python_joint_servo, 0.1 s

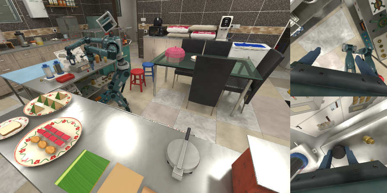R joints 98 19 -120 54 -68 74 89, 609 -189 103, 0 -1 -100, -86 -51 0, 40. L joints 128 86 -117 133 -80 96 -134, 303 331 199, 0 0 -100, -2 -100 0, 110. Torso joints 358. Base. Camera 158 1777 700, -26 -78 -57, -95 32 -1
right.servo_j([1.718, 0.331, -2.088, 0.940, -1.180, 1.292, 1.548])
right.gripper.move(0.040)
left.servo_j([2.230, 1.503, -2.034, 2.330, -1.404, 1.680, -2.332])
left.gripper.move(0.110)
torso.move(0.358)
base.move(0.000, 0.000, 0.000)

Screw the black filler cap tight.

right.servo_j([1.738, 0.330, -2.126, 0.954, -1.154, 1.265, 2.081])
right.gripper.move(0.030)
